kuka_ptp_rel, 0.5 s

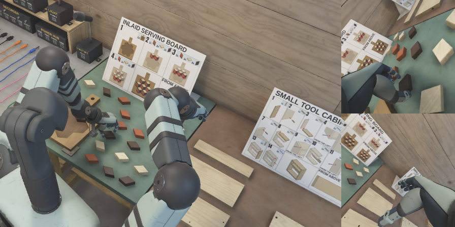R joints 156 12 57 92 62 -27 -11, 505 -62 334, 0 0 -100, 100 0 0, 81, tips 13 -10 103, 18 89 104, 3 90 105, -11 90 102. L joints 139 10 -18 125 -25 19 -33, 468 264 29, 1 -1 -100, -98 22 -1, 24, tips 13 -14 104, 13 -64 105, 5 -37 62, -9 -34 56. Torso joints 687. Base. Camera -114 -440 1145, 55 40 -73, 67 -73 10

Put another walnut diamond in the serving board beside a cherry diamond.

L: PTP_REL {A1 -1.28, A2 0.24, A3 0.38, A4 -0.45, A5 -0.02, A6 0.83, A7 -0.15}
L: GRIP(19.0)
L: SET_thumb({thumb_x -0.2, thumb_y -5.2, thumb_z 0.0})
L: SET_index({index_x 0.1, index_y 5.2, index_z 0.0})
